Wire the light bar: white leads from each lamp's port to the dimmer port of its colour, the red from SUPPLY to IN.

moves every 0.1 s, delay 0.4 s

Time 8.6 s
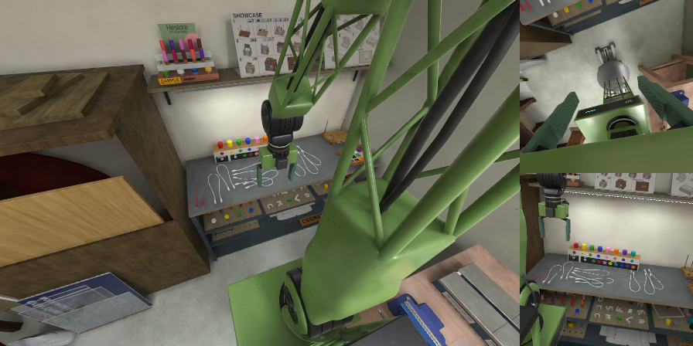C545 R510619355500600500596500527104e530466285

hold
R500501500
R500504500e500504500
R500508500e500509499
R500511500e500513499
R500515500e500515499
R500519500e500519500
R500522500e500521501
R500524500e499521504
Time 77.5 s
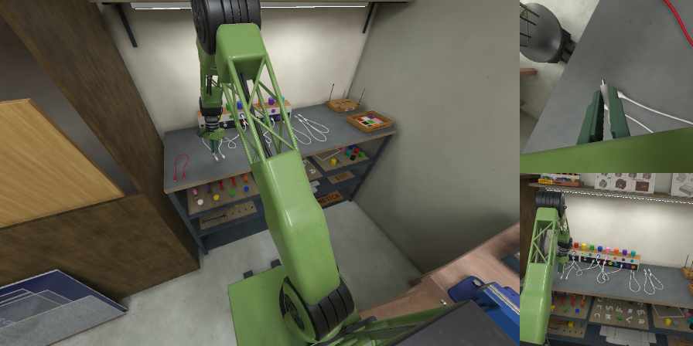C545 R436651435496597478412507547011e478510376

R507498532507534499500
R506497532507534500500
R506498532507534502500
R506498532507534503500
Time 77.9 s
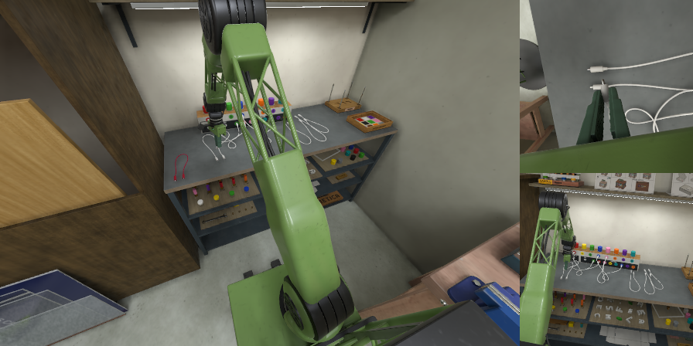C545 R438650450494599492448504585011e481510378

R507497532506534504500
R507498533506534505500
R507497533506534506500
R506497532506533507500
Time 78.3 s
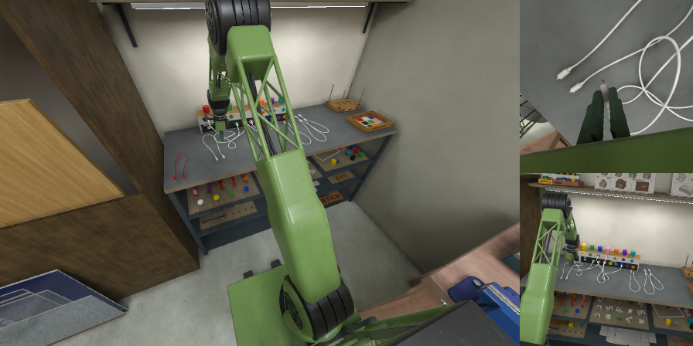C545 R441649464492599506498494600011e484511381

R507497532505533508500
R507497533505533509500
R507497536506533510500
R507497540506531511500
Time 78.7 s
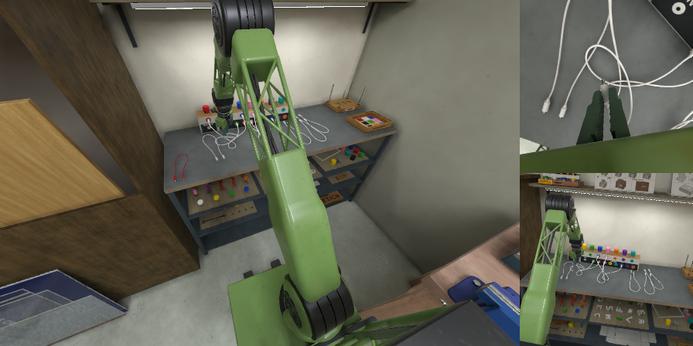C545 R444648478490598519548488587011e486514384

R508496548506526511500
R507495553507519509500
R502498544506510506500
R498499530505504503500
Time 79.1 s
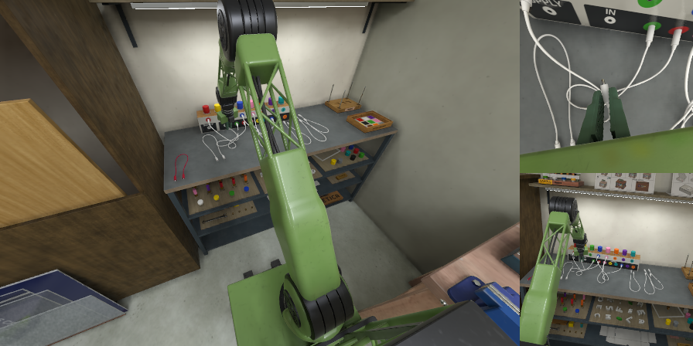C545 R446646492489595530582492556011e488516388

R497499516
R498499507
hold
hold
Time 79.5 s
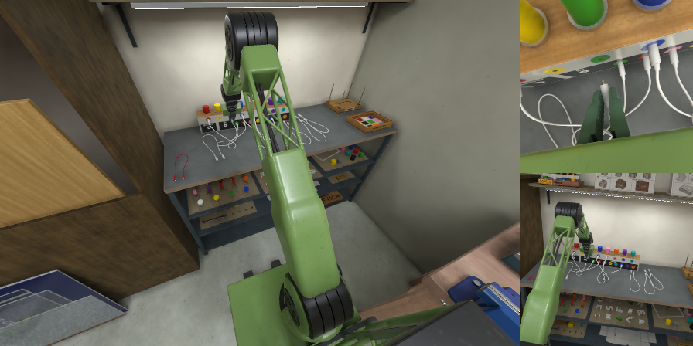C545 R449645512487590541596500530011e489524396

hold
hold
R500500501
R499500502
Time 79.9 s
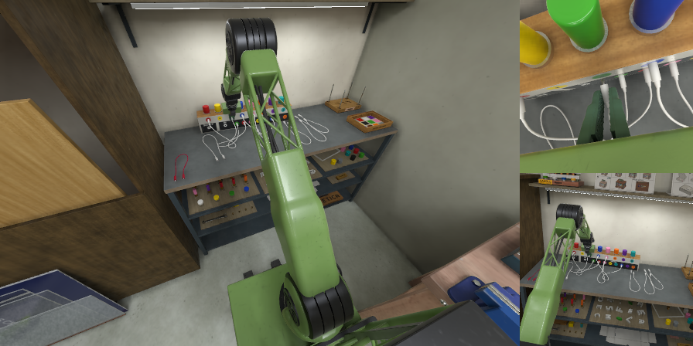C545 R448645517487589544596500529011e489526398

R498500504
R498500507
R498500510
R497500511
R497500509
hold
